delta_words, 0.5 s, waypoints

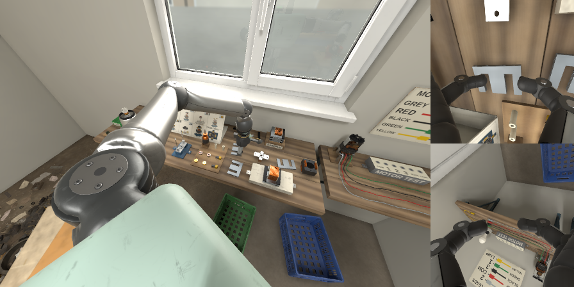R 642 529 -77, 61 76 21, -76 50 41, 38, tips 0 -29 129, 23 102 129, 0 27 131, -23 101 131. L 163 629 569, 14 97 22, -44 26 -86, 38, tips 0 29 129, 23 -101 131, 0 -27 130, -23 -103 129. Base. Head 45 46. Camera 681, 0 72 70, 100 0 0

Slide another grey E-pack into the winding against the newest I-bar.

R right 1 close 1t500500500i500500500m500500500r500502498 L left 21 down 25 away 35 tipnear 13 ccw 12 tipleft 7 close 1t500500501i500498498m500500501r500500500 B500500500 E500500
